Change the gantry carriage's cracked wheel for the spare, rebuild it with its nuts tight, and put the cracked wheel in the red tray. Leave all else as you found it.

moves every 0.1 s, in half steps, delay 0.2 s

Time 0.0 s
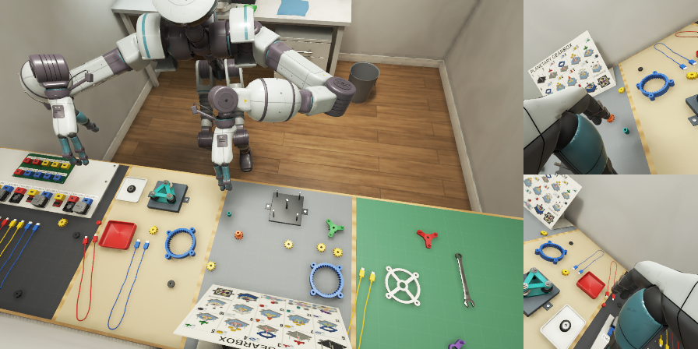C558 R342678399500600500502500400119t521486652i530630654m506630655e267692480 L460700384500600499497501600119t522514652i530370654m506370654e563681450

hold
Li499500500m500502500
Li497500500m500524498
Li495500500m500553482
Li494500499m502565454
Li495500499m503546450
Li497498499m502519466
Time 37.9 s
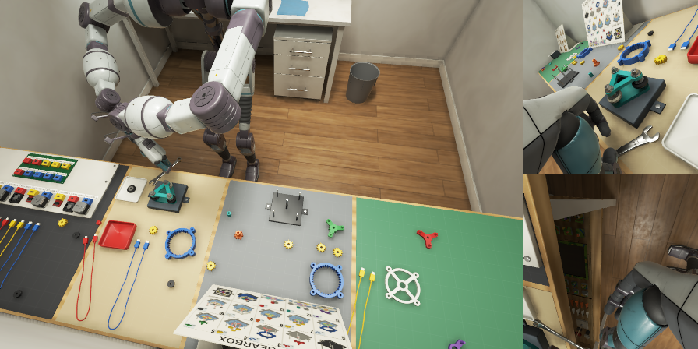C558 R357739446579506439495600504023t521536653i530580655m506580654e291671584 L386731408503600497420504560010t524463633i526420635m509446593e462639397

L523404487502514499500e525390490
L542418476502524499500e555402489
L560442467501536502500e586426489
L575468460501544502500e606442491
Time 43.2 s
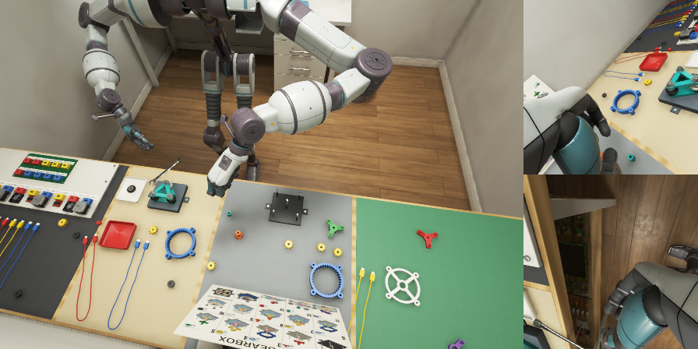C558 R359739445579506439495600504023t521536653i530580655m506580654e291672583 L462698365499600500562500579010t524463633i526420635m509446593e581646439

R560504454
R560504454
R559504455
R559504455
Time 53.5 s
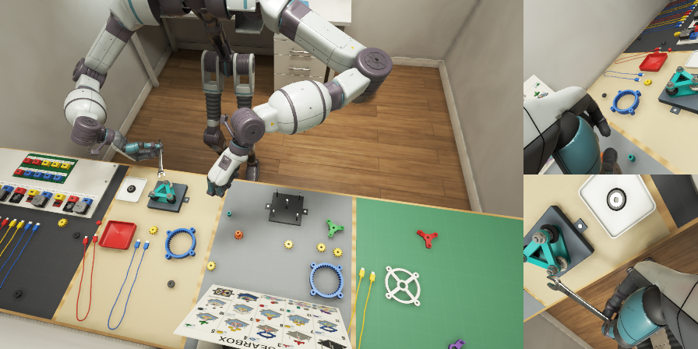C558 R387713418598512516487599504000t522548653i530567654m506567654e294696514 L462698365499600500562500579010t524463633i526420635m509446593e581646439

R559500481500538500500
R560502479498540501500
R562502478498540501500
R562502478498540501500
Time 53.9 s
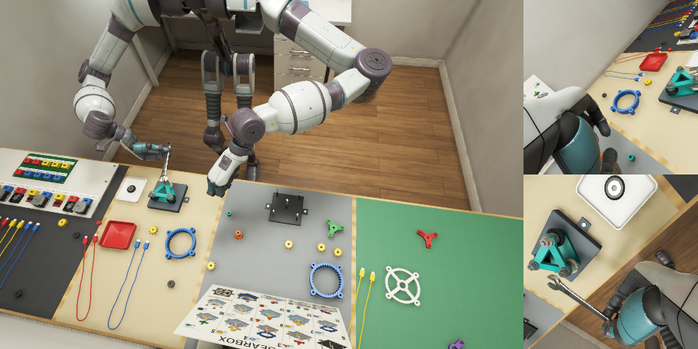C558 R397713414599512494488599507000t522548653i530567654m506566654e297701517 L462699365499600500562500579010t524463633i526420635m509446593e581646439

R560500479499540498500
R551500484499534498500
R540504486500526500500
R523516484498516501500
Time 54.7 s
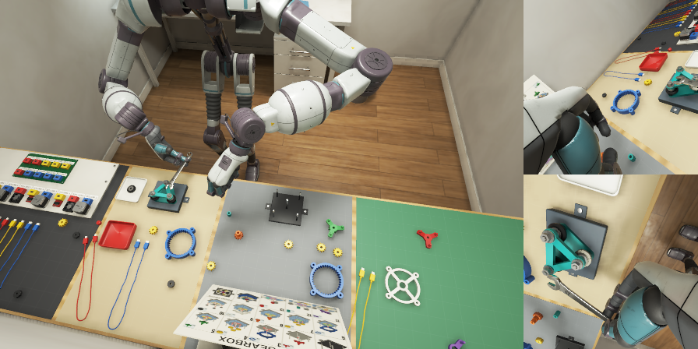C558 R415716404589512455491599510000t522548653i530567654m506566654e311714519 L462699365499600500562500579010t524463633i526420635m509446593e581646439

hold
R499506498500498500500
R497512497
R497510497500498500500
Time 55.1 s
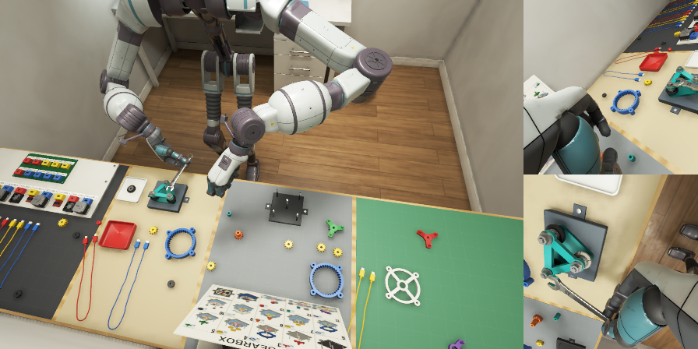C558 R415717404588512455492599510000t522548653i530567654m506566654e312714519 L462698365499600500562500579010t524463633i526420635m509446593e581646439

hold
hold
hold
R500500497
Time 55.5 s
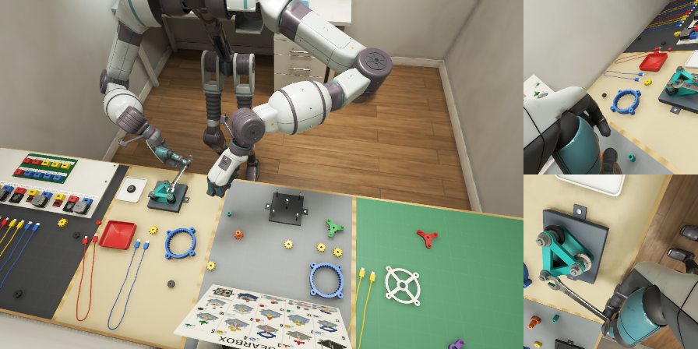C558 R415719403589512456492599510000t522548653i530567654m506566654e312714519 L462699365499600500562500579010t524463633i526420635m509446593e581646439

R499500493
R498500488
R498500488
R498502488
R498502488
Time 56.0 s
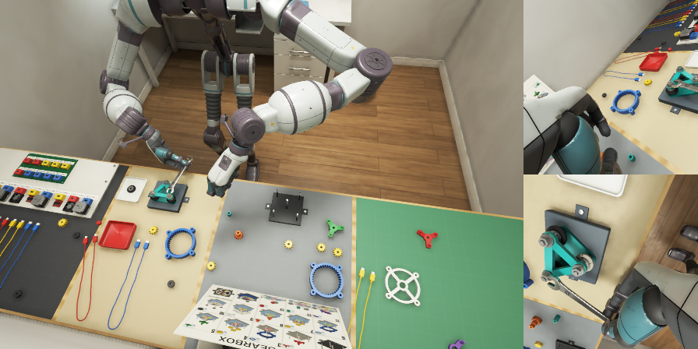C558 R415719402589512456492599510000t522548653i530567654m506566654e312714518 L462699365499600500562500579010t524463633i526420635m509446593e581646439

R498502488
R497500487
R497500490
hold
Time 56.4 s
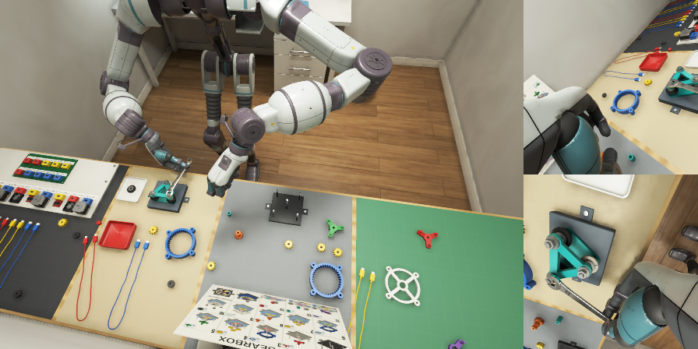C558 R414719400589512456492599510000t522548653i530567654m506566654e313715516 L462699365499600500562500579010t524463633i526420635m509446593e581646439

R500502500
hold
hold
R493500501500494500500t502518494i499486494
R486500501500486500500t502522492i499484493m501494497
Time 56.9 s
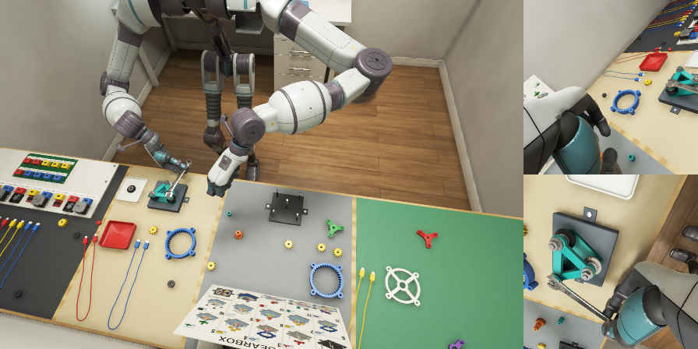C558 R414719398589512456492599510000t522548653i530567654m506566654e313715515 L462699365499600500562500579010t524463633i526420635m509446593e581646439

R476500502500476500500i499483493
R470500504500470500500m500493497
R463500502498466501500
R456500500498462501500
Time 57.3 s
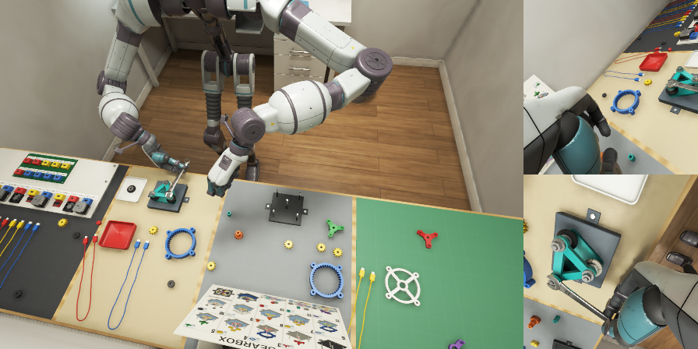C558 R412719399593512464491599509000t522548653i530567654m506567654e310712514 L462698365499600500562500579010t524463633i526420635m509446593e581646439

R452498498500460500500
R452498495500460500500
R454500491500460500500
R459500487500460500500
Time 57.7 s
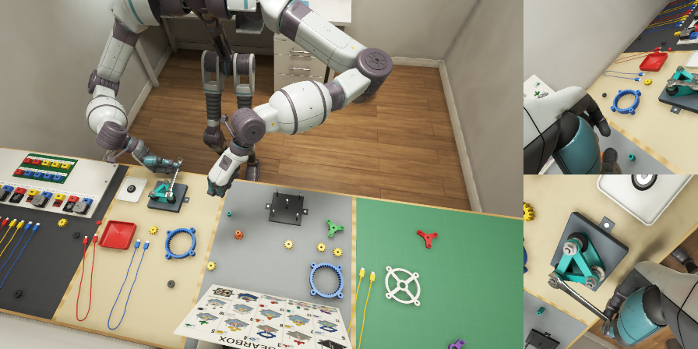C558 R405719400599512488488599506000t521548653i529567654m505566654e305706507 L462699365499600500562500579010t524463633i526420635m509446593e581646439

R463498486500464500500
R470498488500468500500
R482500491500480500500
hold
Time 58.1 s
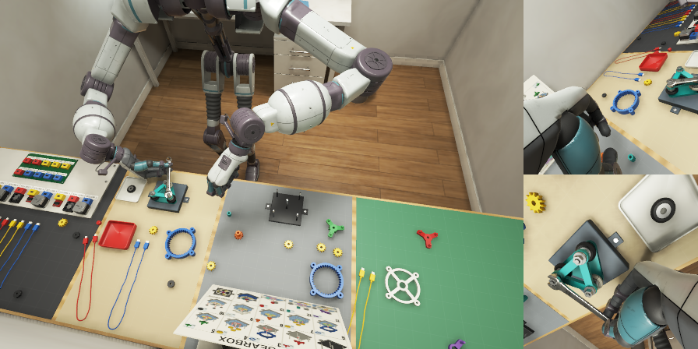C558 R396719400598512515487599503000t521548653i529567654m505566654e304702498 L462699365499600500562500579010t524463633i526420635m509446593e581646439

hold
hold
R504498502498504501500t502520492i500485493m501494497
R505498503497506500500t502519493i500486494m501495497
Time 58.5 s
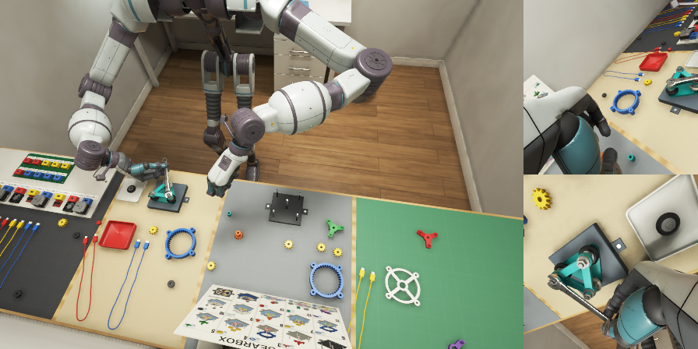C558 R394719399596512524487599502000t521548653i529567654m505566654e305701493 L462699365499600500562500579010t524463633i526420635m509446593e581646439

R499496514t502517494i500487495
R490494523500502500500m500496498
R486484527500502500500t501516494
R489474524
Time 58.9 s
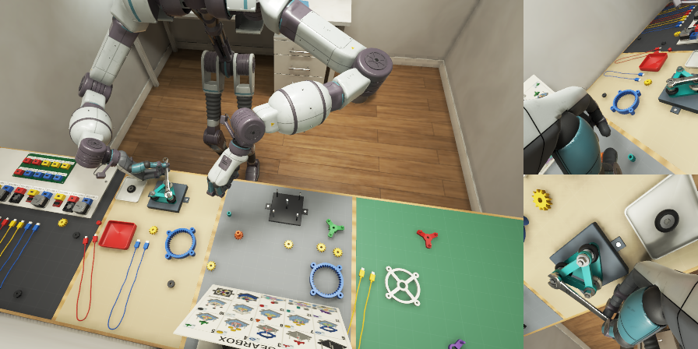C558 R394719400597512521487599501000t522548653i530567654m506567654e304701496 L462699365499600500562500579010t524463633i526420635m509446593e581646439

R494476518500506500500t501515495
R499486511502514499500
R505494509502522499500
R509496511502528499500
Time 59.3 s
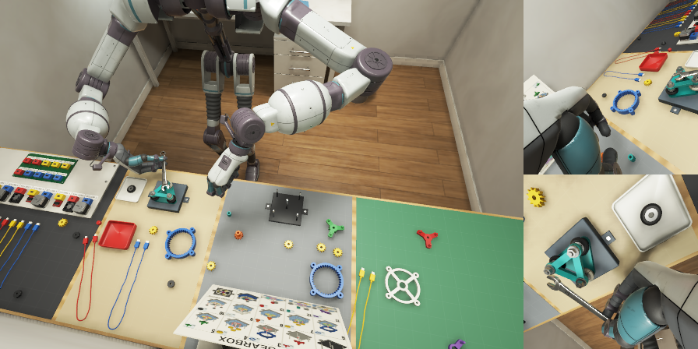C558 R392715405597512520487599502000t522548653i530567654m506567654e300699501 L462698365499600500562500579010t524463633i526420635m509446593e581646439

R511498514503534500500
R513498516503538500500
R514496514502538499500
R513496513502538499500
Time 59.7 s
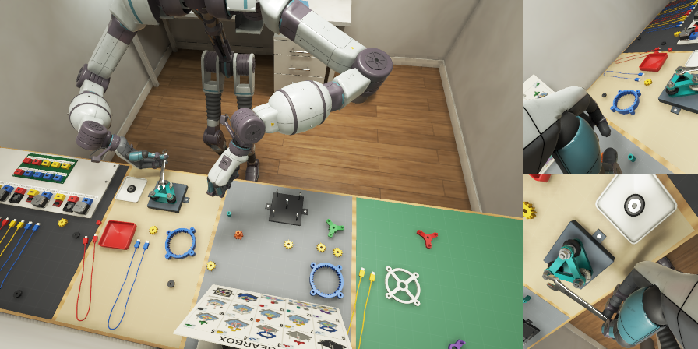C558 R394714406599512500488599506000t522547653i530567654m506567654e298699510 L462699365499600500562500579010t524463633i526420635m509446593e581646439

R513498513503536497500
R512498511503534497500
R510500510502530499500
R509502505502522499500
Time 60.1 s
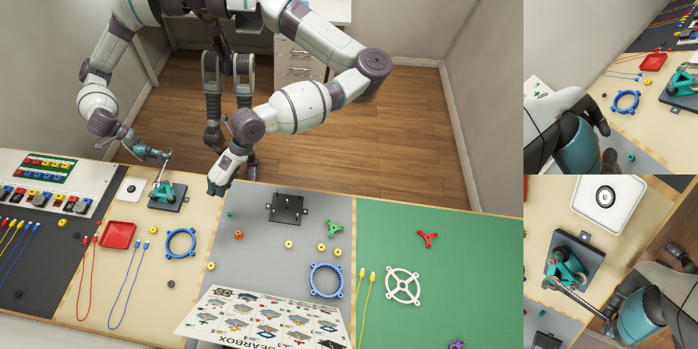C558 R396713408596512474491599510000t522547653i530567654m506567654e297700521 L462699365499600500562500579010t524463633i526420635m509446593e581646439

R506514498500514500500
R501524492500508500500
R498520491
R499508496
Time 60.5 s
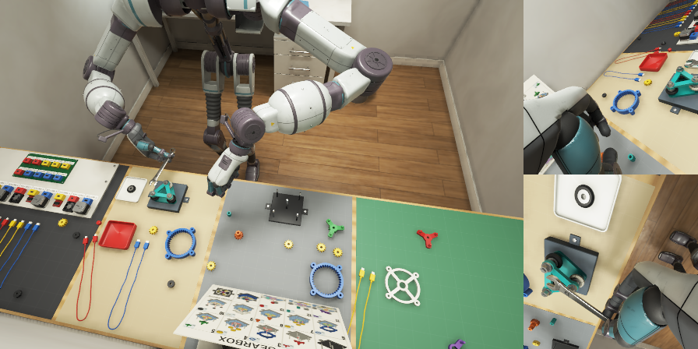C558 R398714408590511458493599512000t522547653i530567654m506567654e298702526 L462698365499600500562500579010t524463633i526420635m509446593e581646439

hold
hold
R502500499
R501504494
R499508493
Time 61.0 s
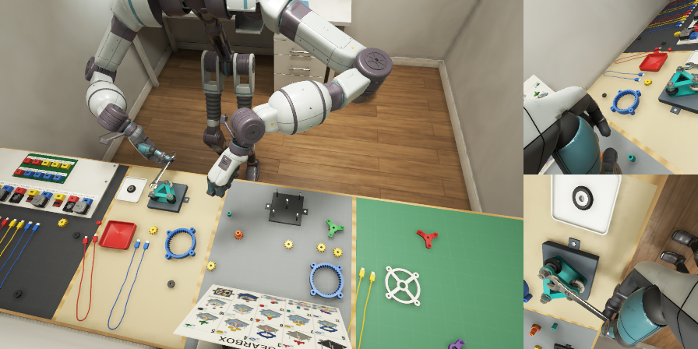C558 R398717407590511457494599513000t522547653i530567654m506567654e299703527 L462698365499600500562500579010t524463633i526420635m509446593e581646439

R498508491
R500506490
R498502488
R498502488
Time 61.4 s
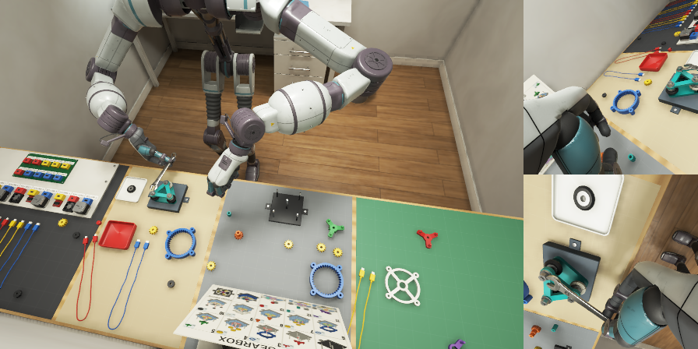C558 R398718406590511457494599513000t522547653i530567654m506567654e300704526 L462699365499600500562500579010t524463633i526420635m509446593e581646439

R498502488
R498502488
R498500488
R498500491
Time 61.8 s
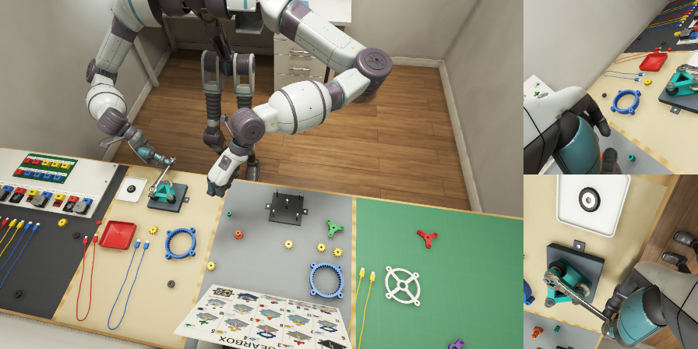C558 R398718403590511457494599513000t522547653i530567654m506567654e300705524 L462699365499600500562500579010t524463633i526420635m509446593e581646439

R499500496
hold
hold
R493500501500492500500t502518494i499486494
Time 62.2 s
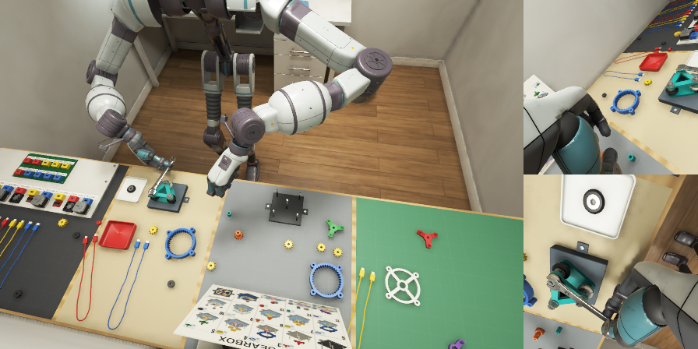C558 R397719402590511457494599513000t522547653i530567654m506567654e301705523 L462699365499600500562500579010t524463633i526420635m509446593e581646439

R486500501500486500500t503522492i498483492m501494497
R476500502500478500500t503523491
R470502504500470500500
R463500502500464500500
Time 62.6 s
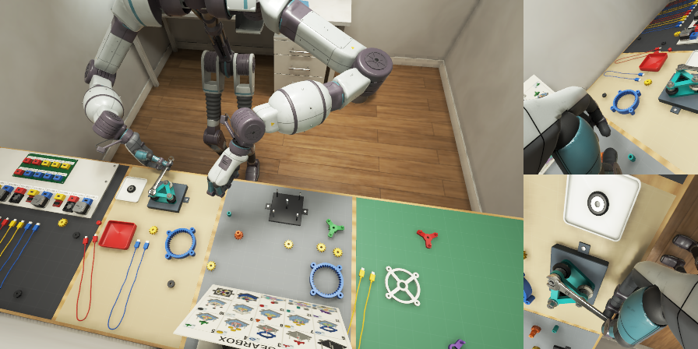C558 R395718402592511463493599512000t522548653i529567654m506567654e300704522 L462698365499600500562500579010t524463633i526420635m509446593e581646439

R456500502500462500500
R453500499500462500500
R452500495500460500500
R454500491500460500500
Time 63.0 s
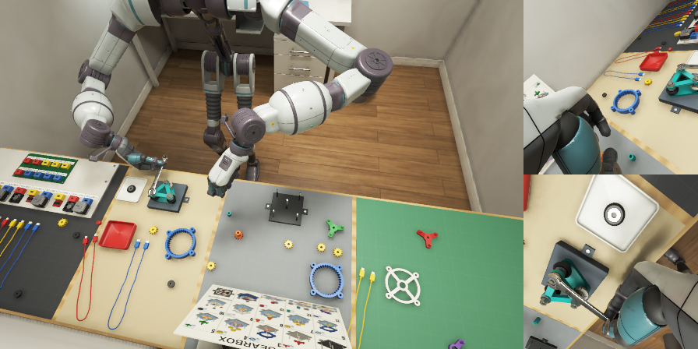C558 R389719403598511486490599510000t521548653i527567654m507567654e297700516 L462699365499600500562500579010t524463633i526420635m509446593e581646439

R457500488500460500500
R464498488500464500500
R473498489498470501500
R484500493498482501500
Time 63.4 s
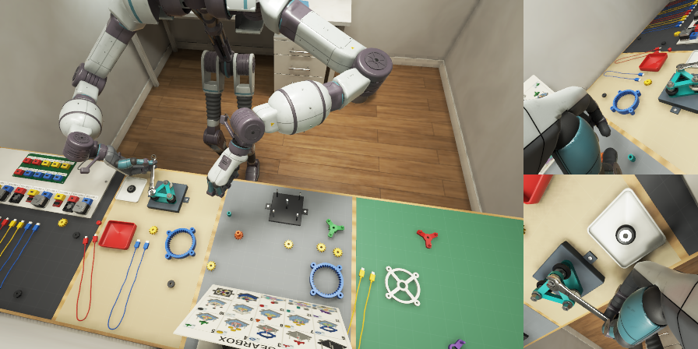C558 R380719403598511514488599507000t521548653i527567654m507566654e296697506 L462699365499600500562500579010t524463633i526420635m509446593e581646439

R495500497
R500500500500498500500
hold
hold
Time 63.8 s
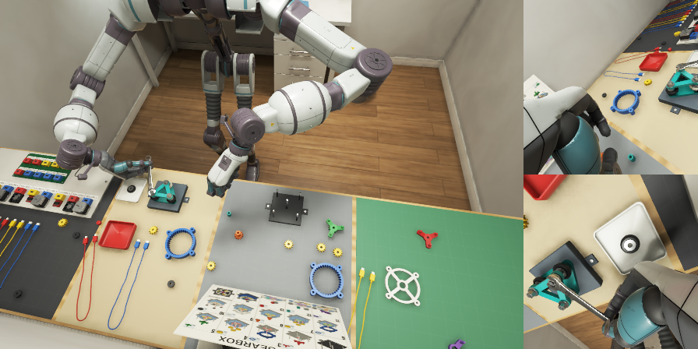C558 R377719402596511525487599506000t521548653i527567654m507566654e297695499 L462699365499600500562500579010t524463633i526420635m509446593e581646439

R501500502500504500500t503521492i502485494
R504500505500508500500t503519493i502486494m500495498
R497498515t502518493i501487494
R489494524t502517494m500496498
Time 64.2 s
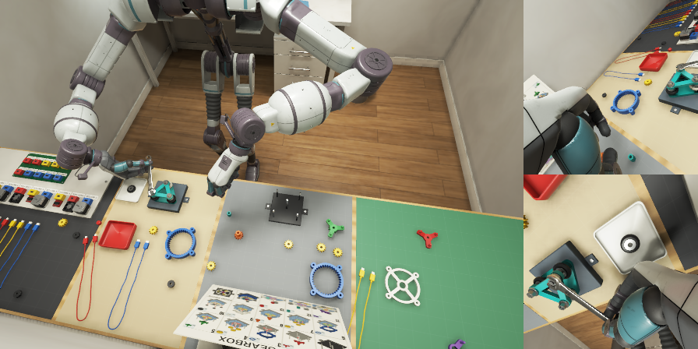C558 R377719402597511523487599506000t521548653i529567654m507566654e297695499 L462699365499600500562500579010t524463633i526420635m509446593e581646439

R486482527t501516494
R489474524500502500500t501516495i499487495
R497480518497508500500t501515495
R505492516496516498500m500496499 L500500500
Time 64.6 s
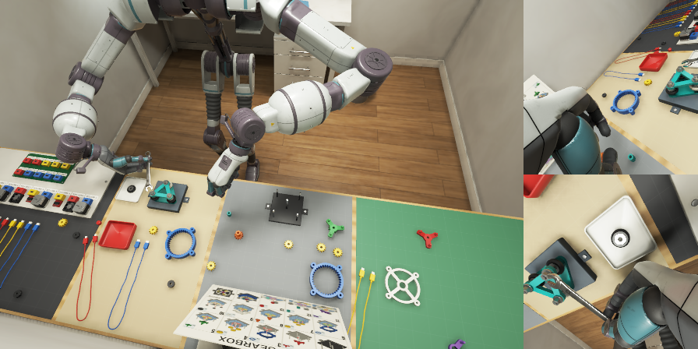C558 R376716407597511521487599506000t522548653i529567654m506567654e295694504 L462699365499600500562500579010t524463633i526420635m509446593e581646439

R516502520496526498500
R522508524495536497500
R527512527493544498500
R530512530492546499500
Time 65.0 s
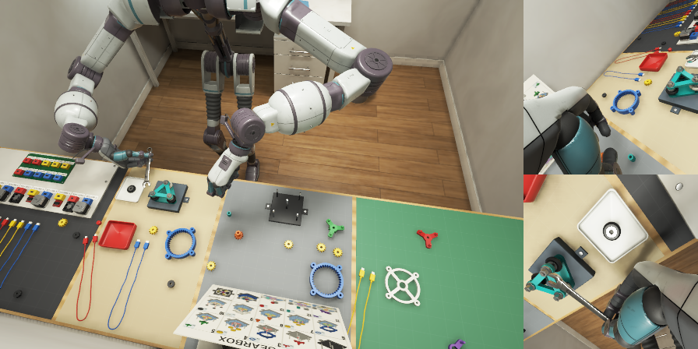C558 R377715409599511511488599505000t521548653i528567654m506567654e292693512 L462699365499600500562500579010t524463633i526420635m509446593e581646439

R530512530492546499500
R532514530492548499500
R534514529492548499500
R534514529492546499500
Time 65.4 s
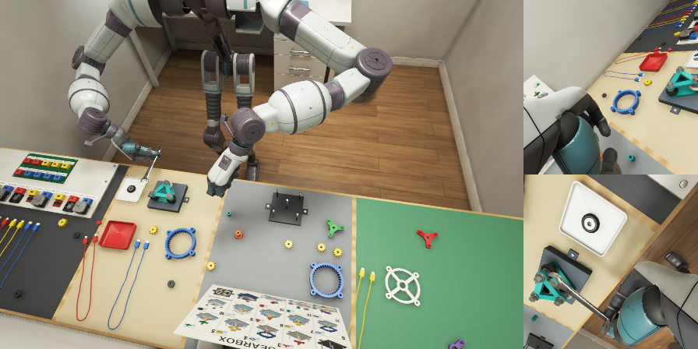C558 R383718414596510476490600503000t522548653i528567654m506566655e289692531 L462698365499600500562500579010t524463633i526420635m509446593e581646439

R531524526493544501500
R529538523493540501500
R521564516494528499500
R513582510497516500500
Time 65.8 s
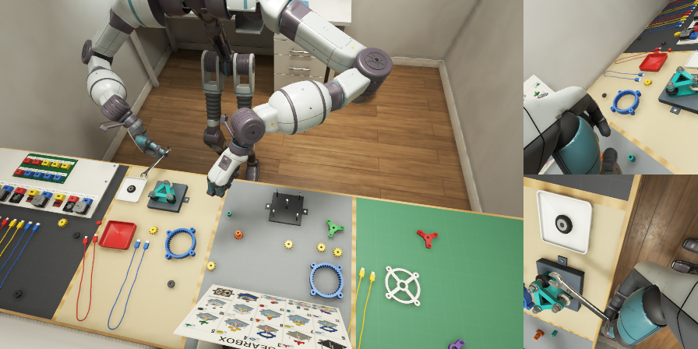C558 R389722418584508446491600500000t521548653i528567654m506566655e293695547 L462698365499600500562500579010t524463633i526420635m509446593e581646439

R505582503
R501562502
R498536501
hold
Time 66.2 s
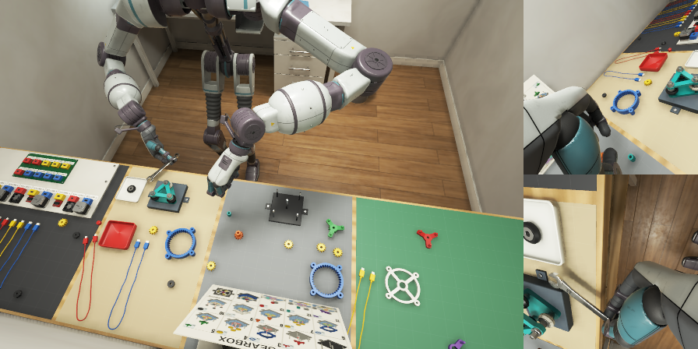C558 R392736420578506438491600499000t521548653i528567654m506566655e303703557 L462698365499600500562500579010t524463633i526420635m509446593e581646439

Rt501513496i501489496m500497498
Rt501511496i501490496
R502500499500500503500t500510497i501491497m500498499
R500504497498496504500
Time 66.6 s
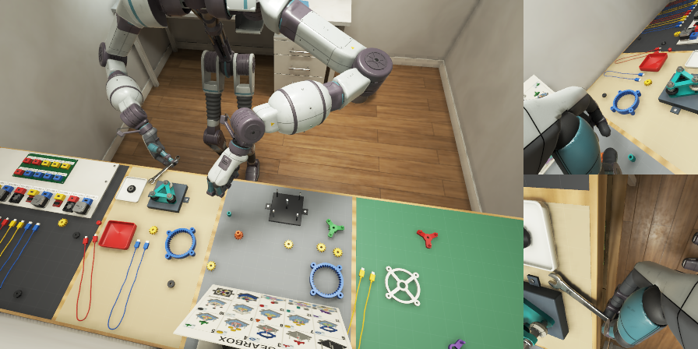C558 R391739420578506438491600499000t522547653i529567654m506567654e304704558 L462698365499600500562500579010t524463633i526420635m509446593e581646439

R499510496497492505500
R496512495495494504500
R499510498
R501506502t501511496i499491496
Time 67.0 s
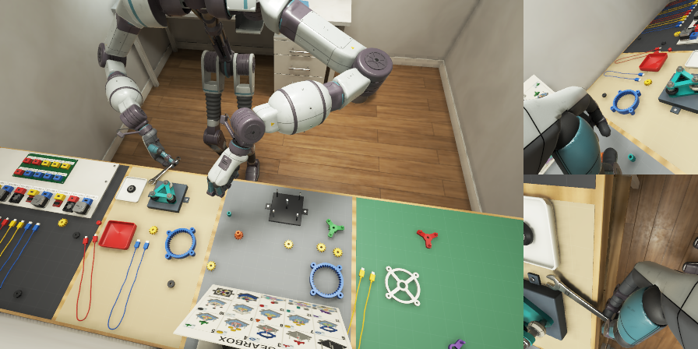C558 R391741419580508440488599497000t522547653i530567654m506567654e304704556 L462699365499600500562500579010t524463633i526420635m509446593e581646439

Rt501510497
hold
Rt501512496
R500500500500498500500t501510497i500492497
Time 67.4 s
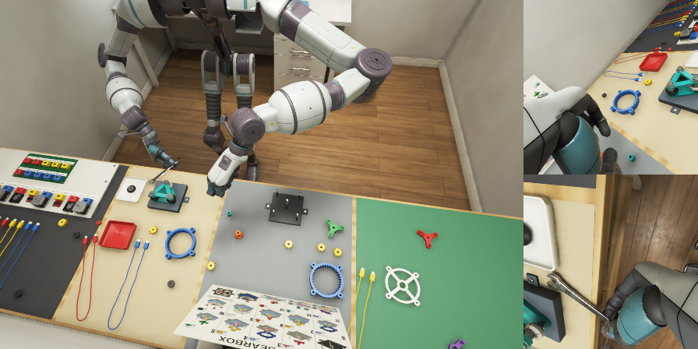C558 R391742419580507441488599496000t522547653i530567654m506567654e304704556 L462698365499600500562500579010t524463633i526420635m509446593e581646439

Rt500503499i500497499m500499499
Rt500499500i500501500m500501500
hold
Rt500499500m500501500
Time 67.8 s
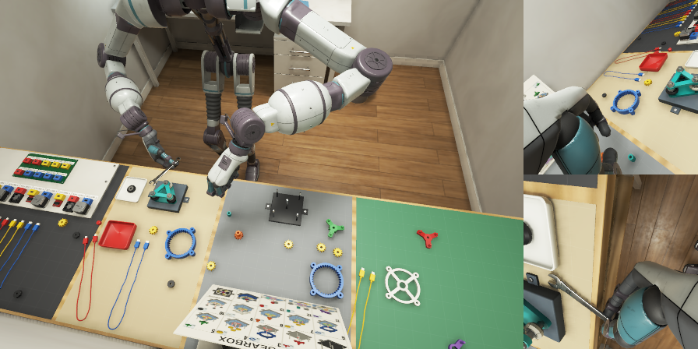C558 R391742419581507441488599496001t522546653i530568654m506567654e303704556 L462699365499600500562500579010t524463633i526420635m509446593e581646439

Rt500499500i500501500m500501500
Rt500497500i500503500m500503500
Rt500494500i500507500m500508500
Rt500492500i500509500m500510500
hold
